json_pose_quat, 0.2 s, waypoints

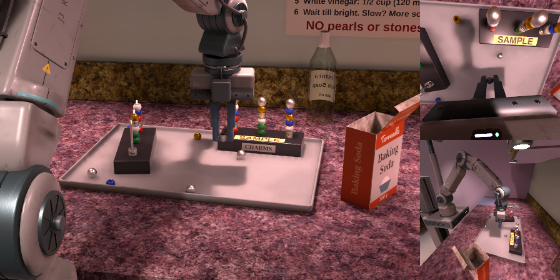R 585 -162 73, 0 -1 -100, 5 -100 1, 15. Base. Camera -440 -298 494, 91 14 -39, 15 -99 -1
{"arm": {"position": [0.585, -0.162, 0.073], "rotation": [0.003, 1.000, 0.027, -0.001], "gripper": 0.015}, "base": [0.000, 0.000, 0.000]}

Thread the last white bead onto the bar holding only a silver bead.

{"arm": {"position": [0.579, -0.115, 0.100], "rotation": [0.001, 1.000, 0.028, -0.002], "gripper": 0.011}}
